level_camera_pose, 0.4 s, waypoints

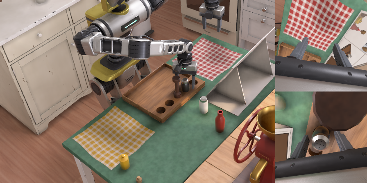R 77 1261 1421, -4 98 -17, -97 0 25, 64. L 237 1114 1666, 0 100 0, 87 0 -50, 64. Base. Camera 1320, -8 67 74, 99 12 0
R519815605496598483403500525064 L559779667500600500587500450064 B500500500

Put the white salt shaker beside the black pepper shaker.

R519797605496599483403500524064 L554781643499600500583500444064
